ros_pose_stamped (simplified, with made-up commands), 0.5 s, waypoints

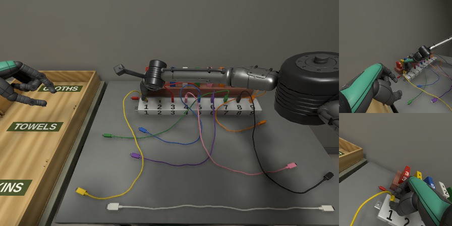R 602 104 68, 3 27 -96, 100 -1 3, 5, tips 16 33 124, 16 61 126, 7 45 63, -10 43 56, -22 42 50. L 421 312 238, 3 -58 -82, -91 32 -26, 12, tips 15 -27 124, 15 -66 125, 6 -44 74, -10 -40 66, -21 -39 60. Base. Head 0 44. Camera 124 0 520, 65 0 -76, 0 -100 0
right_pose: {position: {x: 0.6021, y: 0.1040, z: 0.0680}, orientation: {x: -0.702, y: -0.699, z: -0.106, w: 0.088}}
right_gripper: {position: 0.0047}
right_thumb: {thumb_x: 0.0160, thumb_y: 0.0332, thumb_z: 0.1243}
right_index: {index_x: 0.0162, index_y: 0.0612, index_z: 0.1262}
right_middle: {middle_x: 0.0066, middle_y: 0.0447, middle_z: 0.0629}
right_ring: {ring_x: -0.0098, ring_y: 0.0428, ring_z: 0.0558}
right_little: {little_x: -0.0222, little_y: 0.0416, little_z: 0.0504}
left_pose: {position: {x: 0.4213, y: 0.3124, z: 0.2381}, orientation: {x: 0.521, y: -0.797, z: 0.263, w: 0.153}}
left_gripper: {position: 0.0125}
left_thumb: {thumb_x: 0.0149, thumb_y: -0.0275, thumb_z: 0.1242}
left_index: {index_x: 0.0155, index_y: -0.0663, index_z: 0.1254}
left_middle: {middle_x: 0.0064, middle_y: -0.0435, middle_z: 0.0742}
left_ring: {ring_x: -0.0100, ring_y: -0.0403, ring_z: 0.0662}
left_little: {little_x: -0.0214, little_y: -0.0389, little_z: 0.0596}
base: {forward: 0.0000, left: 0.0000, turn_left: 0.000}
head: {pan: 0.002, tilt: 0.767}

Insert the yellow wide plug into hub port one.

right_pose: {position: {x: 0.6020, y: 0.0931, z: 0.0679}, orientation: {x: -0.704, y: -0.696, z: -0.107, w: 0.087}}
right_gripper: {position: 0.0000}
right_thumb: {thumb_x: 0.0174, thumb_y: 0.0483, thumb_z: 0.1203}
right_index: {index_x: 0.0181, index_y: 0.0453, index_z: 0.1213}
right_middle: {middle_x: 0.0065, middle_y: 0.0441, middle_z: 0.0637}
right_ring: {ring_x: -0.0100, ring_y: 0.0431, ring_z: 0.0564}
right_little: {little_x: -0.0219, little_y: 0.0417, little_z: 0.0503}
left_pose: {position: {x: 0.4212, y: 0.3123, z: 0.2381}, orientation: {x: 0.521, y: -0.797, z: 0.263, w: 0.153}}
left_thumb: {thumb_x: 0.0149, thumb_y: -0.0276, thumb_z: 0.1242}
left_index: {index_x: 0.0153, index_y: -0.0661, index_z: 0.1254}
left_middle: {middle_x: 0.0063, middle_y: -0.0437, middle_z: 0.0739}
left_ring: {ring_x: -0.0100, ring_y: -0.0401, ring_z: 0.0662}
left_little: {little_x: -0.0207, little_y: -0.0391, little_z: 0.0593}
base: {forward: 0.0001, left: 0.0002, turn_left: 0.000}
